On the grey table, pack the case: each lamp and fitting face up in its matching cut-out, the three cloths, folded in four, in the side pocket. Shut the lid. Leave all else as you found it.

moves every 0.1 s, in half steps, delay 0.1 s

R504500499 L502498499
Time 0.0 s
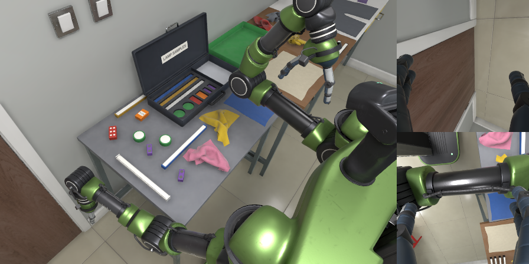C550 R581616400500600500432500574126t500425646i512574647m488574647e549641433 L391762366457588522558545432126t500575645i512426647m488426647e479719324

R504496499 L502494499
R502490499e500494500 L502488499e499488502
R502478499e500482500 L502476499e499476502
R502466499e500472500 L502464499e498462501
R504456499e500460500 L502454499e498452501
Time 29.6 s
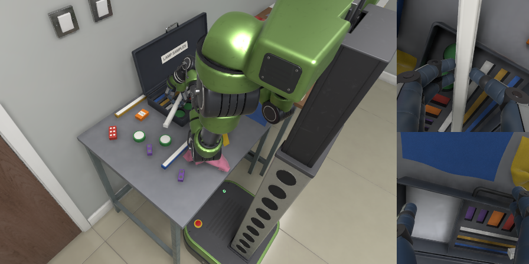C550 R554698522500600500468500405126t500425646i512574647m488574647e590685443 L485712480500600499406500535017t500517645i512483646m488483647e514680394

L538500610502540499500
L534506609502536499500
L528512604502530499500t500487495i500512496m500513495
L520520584502522499500
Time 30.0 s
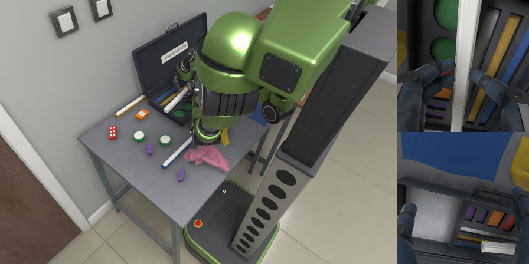C550 R554698522500600500468500405126t500425646i512574647m488574647e590685443 L492712499500600499417500555017t500517645i512483646m488483647e514674408

L514524561502514499500
L506524534
L502518514
L501510502
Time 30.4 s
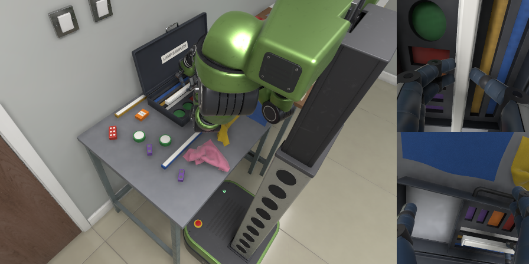C550 R554698522500600500468500405126t500425646i512574647m488574647e590685443 L494717510500600499422501562017t500517645i512483646m488483647e514670414

hold
L499500496502500499500
L499500496
hold
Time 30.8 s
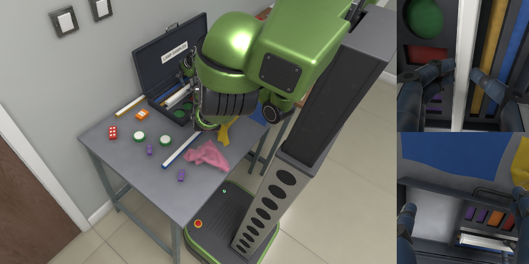C550 R554698522500600500468500405126t500425646i512574647m488574647e590685443 L494718510500600500422500562017t500517645i512483646m488483647e514670413

hold
L501498498
hold
L501500498
L499502498
L498508499
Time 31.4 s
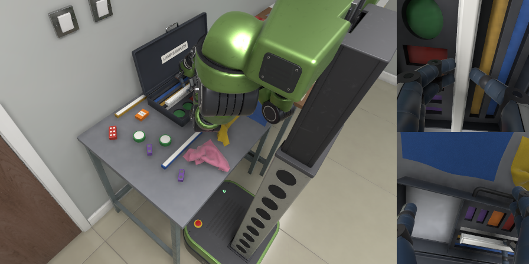C550 R554698522500600500468500405126t500425646i512574647m488574647e590685443 L494718510500600500422500562017t500517645i512483646m488483647e514670413

L498512501
L498514501
L498516499501502502500
L499518498
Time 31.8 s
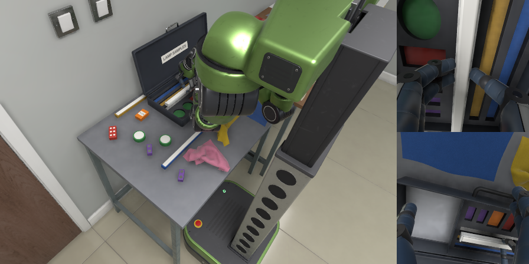C550 R554698522500600500468500405126t500425646i512574647m488574647e590685443 L494720511500600500422500562017t500517645i512483646m488483647e514670413

L499518498
L499516498
L499516498
L501512498
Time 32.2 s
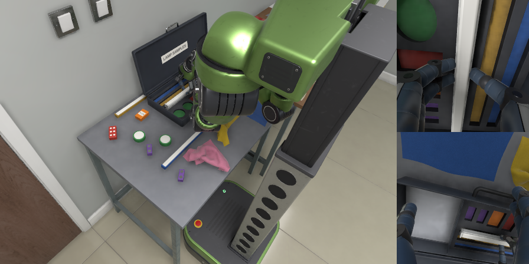C550 R554698522500600500468500405126t500425646i512574647m488574647e590685443 L494724511499600500422500563017t500517645i512483646m488483647e514670413

L501508498
hold
hold
Lt500490497i500509497m500510497
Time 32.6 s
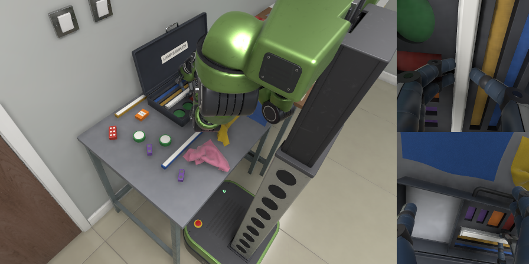C550 R554698522500600500468500405126t500425646i512574647m488574647e590685443 L494725511499600500422499563017t500517645i512483646m488483646e514670413

Lt500497499i500503499m500503499
Lt500501500i500499500m500499500
Lt500502500i500498500m500497500
Lt500503500i500496500m500496500
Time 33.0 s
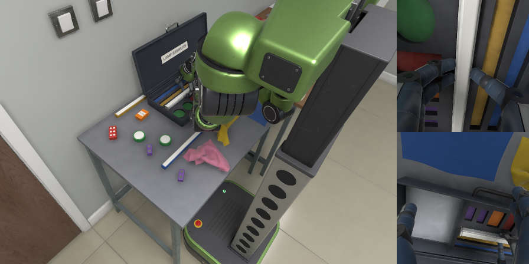C550 R554698522500600500468500405126t500425646i512574647m488574647e590685443 L494725511499600500422499563020t500519645i512482646m488482646e514670413

Lt500503500i500496500m500496500
Lt500503500i500496500m500496500
hold
Lt500502500i500497501m500497501
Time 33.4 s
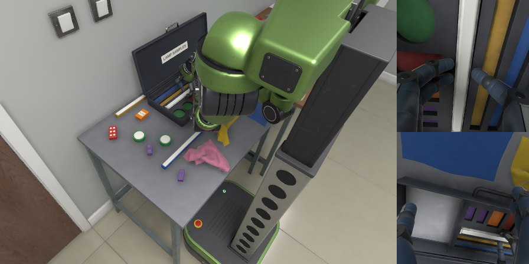C550 R554698522500600500468500405126t500425646i512574647m488574647e590685443 L494725511499600500422499563026t500522645i512478646m488479646e514670413

Lt500502500
hold
Lt500500499i500498500
Lt500499500
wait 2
L501494496t500503500i500498500m500495500
L501484496m500494500
L500468494t500503500i500499500
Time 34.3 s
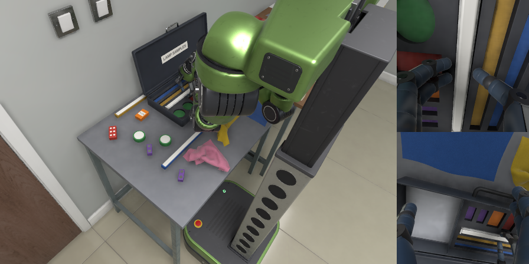C550 R554698522500600500468500405126t500425646i512574647m488574647e590685443 L494725510500600500422500563031t500524645i512475646m488476646e514670413

L499454490m500499500
L500450471m500502500
L500450450499498498500
L501458427
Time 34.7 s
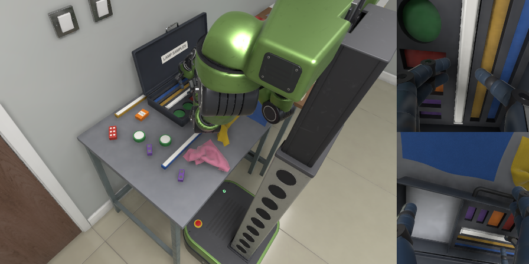C550 R554698522500600500468500405126t500425646i512574647m488574647e590685443 L494718508499600500422499563034t500526645i512475646m488474646e514672410

L500466408
L501478398
L502486393
L503494391
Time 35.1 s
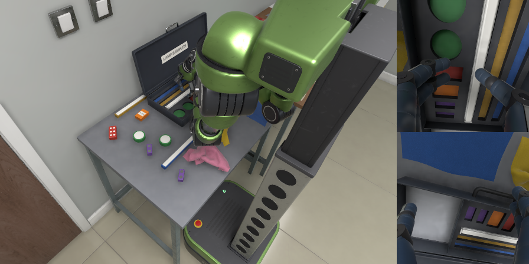C550 R554698522500600500468500405126t500425646i512574647m488574647e590685443 L494713495500600500422500562034t500526645i512475646m488475646e515677400

L505498390
L505500388498498501500
L505500388
L503498389
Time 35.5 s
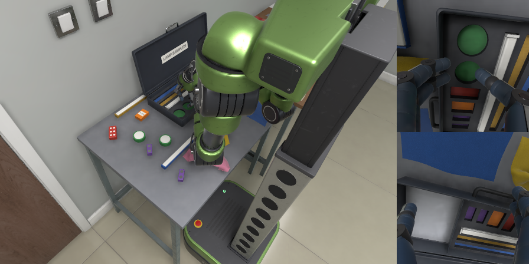C550 R554698522500600500468500405126t500425646i512574647m488574647e590685443 L494712474500600500421500562034t500526645i512475646m488475646e516684379

L503498391
L503500391
L503500391500498500500
L505500390
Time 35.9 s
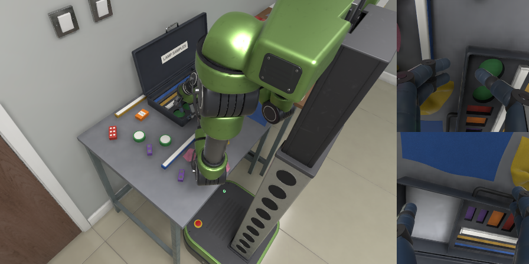C550 R554698522500600500468500405126t500425646i512574647m488574647e590685443 L495712455500600500421500561034t500526645i512475646m488475646e518685361

L506504392
L506512398
L505522409
L504534430
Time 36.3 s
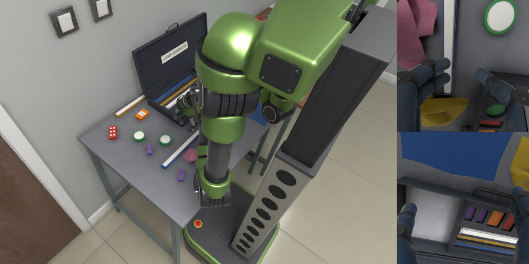C550 R554698522500600500468500405126t500425646i512574647m488574647e590685443 L495713437500600500421500561034t500526645i512475646m488475646e521683342

L503540453
L503536474
L501526489
L501514498
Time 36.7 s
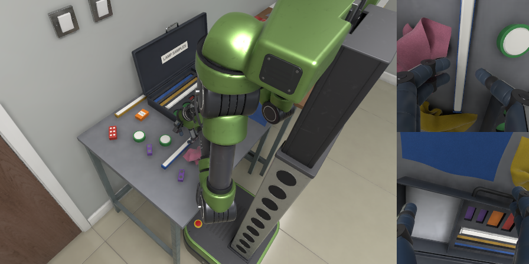C550 R554698522500600500468500405126t500425646i512574647m488574647e590685443 L496719429500600500421500561034t500526645i512475646m488475646e522681334

hold
hold
hold
L499502498t500501500
L499506498t500497500i500503500m500503500
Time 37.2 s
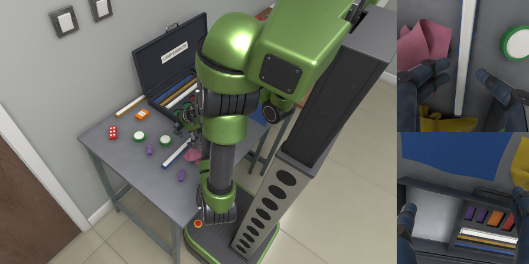C550 R554698522500600500468500405126t500425646i512574647m488574647e590685443 L496721429500600500421500561034t500526645i512475646m488475646e522681334

L500512500t500499500i500502500m500501500
L502518499t500495499i500504499m500504499
L502524499t500501500i500499500m500500501
L502526499t500501501i500499501
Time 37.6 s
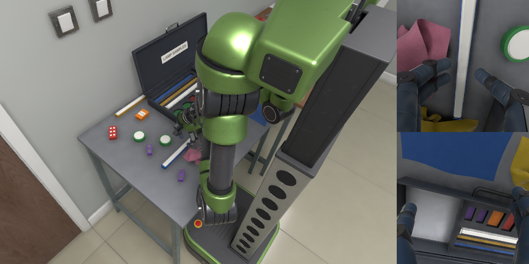C550 R554698522500600500468500405126t500425646i512574647m488574647e590685443 L496723429500600500421500561028t500523645i512478646m488478646e522681334

L500528500i500499501m500499501
L500528500
L499526498
L502522499
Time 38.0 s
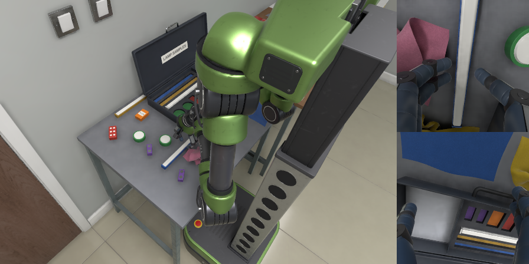C550 R554698522500600500468500405126t500425646i512574647m488574647e590685443 L496728429500600500421500561031t500525646i512476647m488477647e522681334

L501518498
L502512499
hold
hold
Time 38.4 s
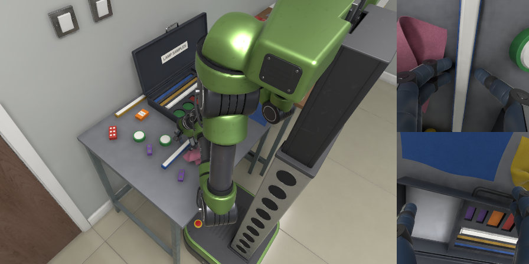C550 R554698522500600500468500405126t500425646i512574647m488574647e590685443 L496731429500600500421500561031t500525646i512477647m488477647e522681333

hold
Lt500495500i500505500m500505500
Lt500494500m500506500
Lt500494500i500506500m500506500
Lt500494500i500506500m500506500
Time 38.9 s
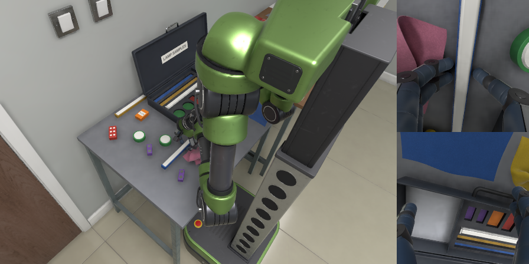C550 R554698522500600500468500405126t500425646i512574647m488574647e590685443 L496731429500600500421500561023t500521646i512480647m488481647e522681333

Lt500494500i500506500m500506500
Lt500496499i500503499m500504499
Lt500489496i500509497m500510497
L499502498t500483493i500513495m500514494
Lt500482492i500514495m500515494
hold
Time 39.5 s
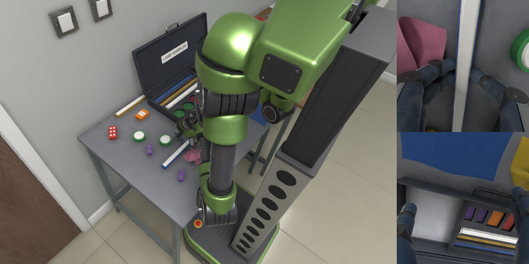C550 R554698522500600500468500405126t500425646i512574647m488574647e590685443 L496731429500600500421500561017t500517646i512483647m488483647e522681333

Lt500483493
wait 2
L502492499
L502484499
L502466499
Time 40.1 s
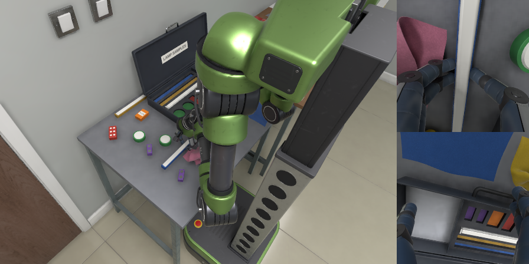C550 R554698522500600500468500405126t500425646i512574647m488574647e590685443 L496730429500600500421500561017t500517645i512483647m488483647e522681333

L500452500
L498440507
L494434516
L490434536
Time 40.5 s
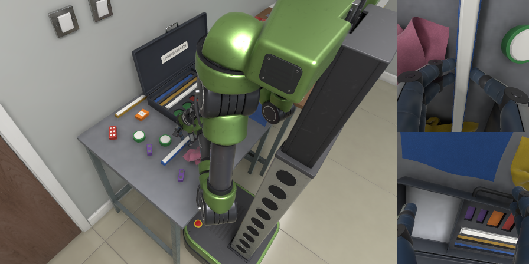C550 R554698522500600500468500405126t500425646i512574647m488574647e590685443 L495721430500600500421500561017t500517645i512483647m488483647e522681336

L486438558498502501500
L484452582
L485468598
L486484610
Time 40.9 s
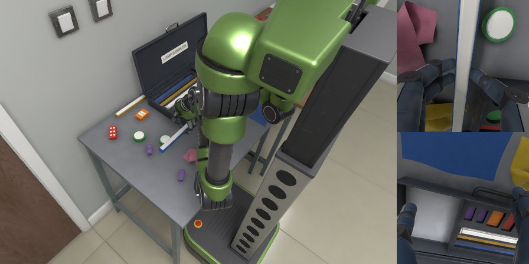C550 R554698522500600500468500405126t500425646i512574647m488574647e590685443 L493713443500600499421500561017t500517645i512483647m488483647e520685352

L486492617
L486496617
L486498617
L488498616502502499500
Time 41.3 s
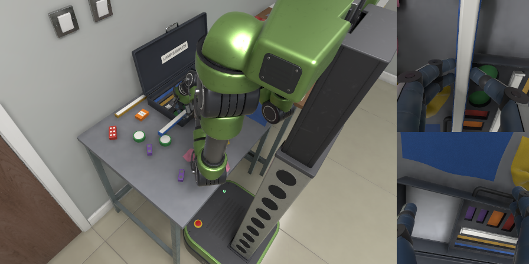C550 R554698522500600500468500405126t500425646i512574647m488574647e590685443 L490712463500600499421501561017t500517645i512483647m488483647e516685373

L486498617
L486496617
L486496617
L486498617
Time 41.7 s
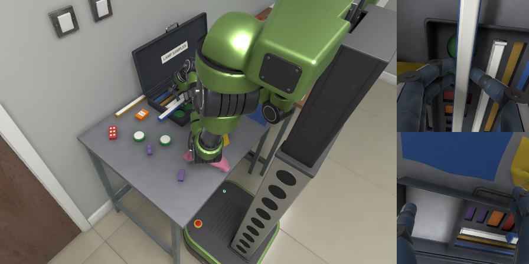C550 R554698522500600500468500405126t500425646i512574647m488574647e590685443 L488712484500600499422501562017t500517645i512483647m488483647e514680392

L486498617
L486498615
L484498611
L480502604
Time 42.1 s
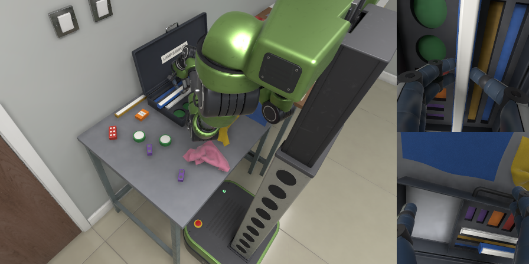C550 R554698522500600500468500405126t500425646i512574647m488574647e590685443 L485712505500600499422501562017t500517645i512483647m488483647e511672410

L475506593
L468512576
L465518560
L473524541
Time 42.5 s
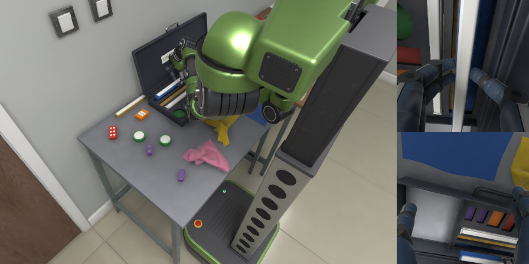C550 R554698522500600500468500405126t500425646i512574647m488574647e590685443 L480715520500600499422501562017t500517645i512483647m488483647e508662424

L480526525
L491524511
L495518504
L499510498
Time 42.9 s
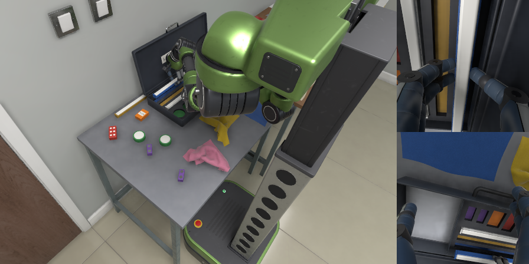C550 R554698522500600500468500405126t500425646i512574647m488574647e590685443 L478719523500600499422501562017t500517645i512483647m488483647e507658427

hold
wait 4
L499496496
hold
hold
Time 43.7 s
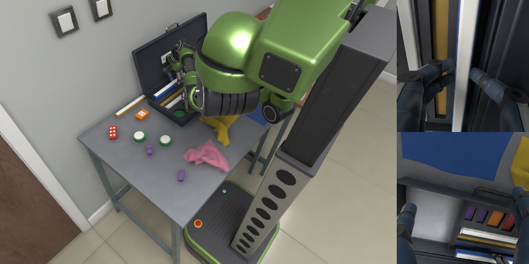C550 R554698522500600500468500405126t500425646i512574647m488574647e590685443 L478720523500600500422500562017t500517645i512483647m488483647e507658427

hold
L499500498
L501502498500502500500
L501506498
L502510499
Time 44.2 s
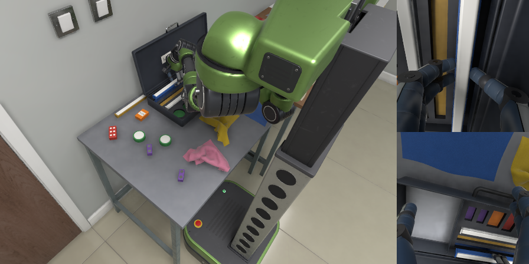C550 R554698522500600500468500405126t500425646i512574647m488574647e590685443 L478720523500600499422501563017t500517645i512483647m488483647e507658427

L502514499
L502516499
L502516499502500501500
L499518498
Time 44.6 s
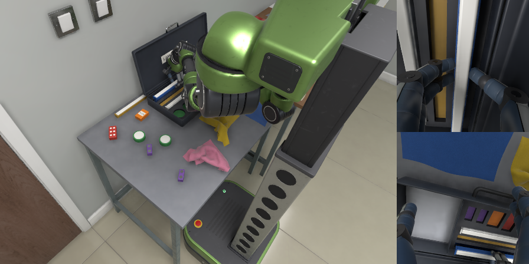C550 R554698522500600500468500405126t500425646i512574647m488574647e590685443 L478723523500600500422500563016t500516645i512482647m488482647e507658428

L498518499
L498516499t500486495i500517494m500518494
hold
Lt500489496i500519493m500520493
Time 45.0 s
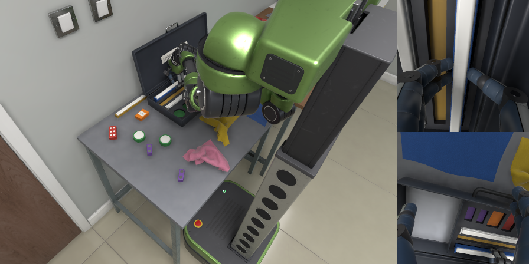C550 R554698522500600500468500405126t500425646i512574647m488574647e590685443 L479724524499600501422498563016t500514644i512480648m488480648e507658427

hold
L495510497
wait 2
L495506497
L495502497
L495498497
L495494497
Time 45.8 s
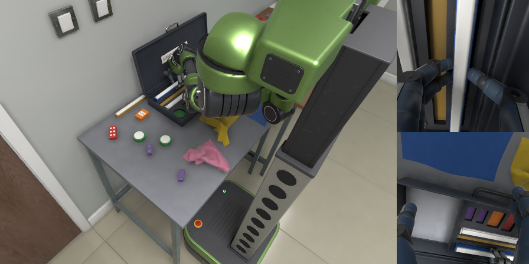C550 R554698522500600500468500405126t500425646i512574647m488574647e590685443 L479724523499600501422498563016t500514644i512481648m488481648e507658427

hold
hold
hold
L496496499
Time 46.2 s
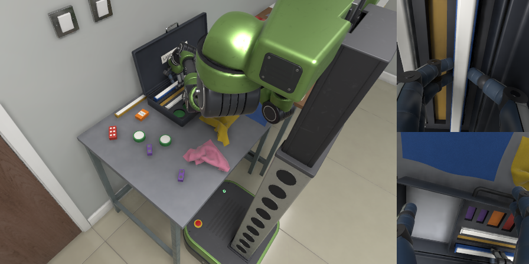C550 R554698522500600500468500405126t500425646i512574647m488574647e590685443 L479723523500600500422499563016t500515645i512481648m488481648e507658427

hold
L494494500499500498500
L494494502
L494494502
L494494502
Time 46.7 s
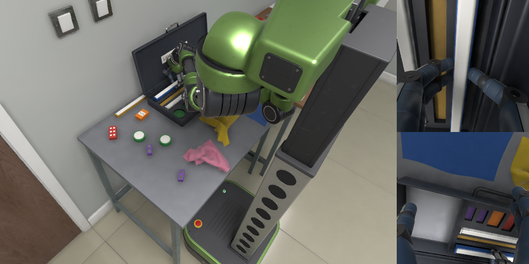C550 R554698522500600500468500405126t500425646i512574647m488574647e590685443 L478723524500600500422500563016t500514645i512481648m488481648e506658428

hold
Lt500489496i500519492m500520492
hold
hold
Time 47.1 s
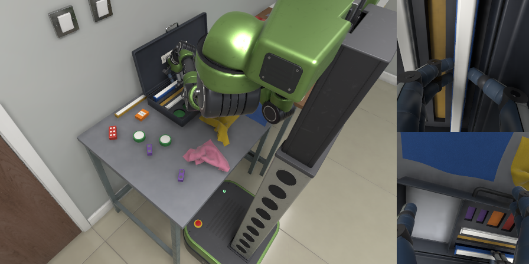C550 R554698522500600500468500405126t500425646i512574647m488574647e590685443 L478722524500600500422500563016t500515645i512481648m488481648e506658428

Lt500499500i500493500m500493500
Li500494500m500494500
Li500494500m500494500
Lt500501500i500494499m500494499
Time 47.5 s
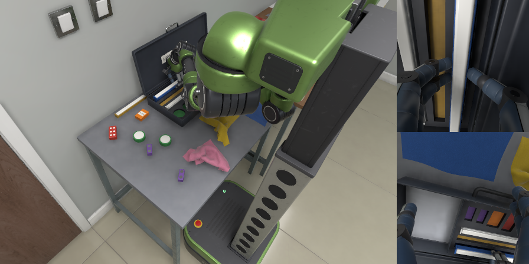C550 R554698522500600500468500405126t500425646i512574647m488574647e590685443 L478722524500600500422500563020t500513644i512475648m488476648e506657428

Li500494499m500493499
Li500493500m500495500
Li500497501m500499501
hold
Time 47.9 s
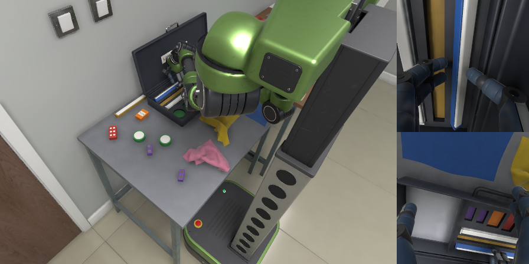C550 R554698522500600500468500405126t500425646i512574647m488574647e590685443 L478722524500600500422500563027t500513644i512469647m488469648e506658428

Li500501500
Li500501500m500501500
Lm500501500
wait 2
L501498496501500502500t500504501i500511499m500510498
L503496495503500503500i500515499
L504496493507500508500m500509498
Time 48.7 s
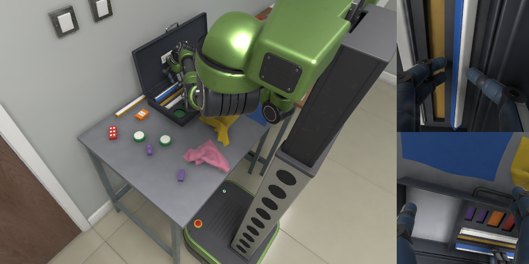C550 R554698522500600500468500405126t500425646i512574647m488574647e590685443 L478722524500600500422499563022t500514644i512474648m488475648e507658427

L507494490510500512500m500507499
L511492486511498516500t500499500i500502499m500502499
L513490488514498519500t500494498i500503498m500504499
L511494488514500519500t500490497i500506498m500506498
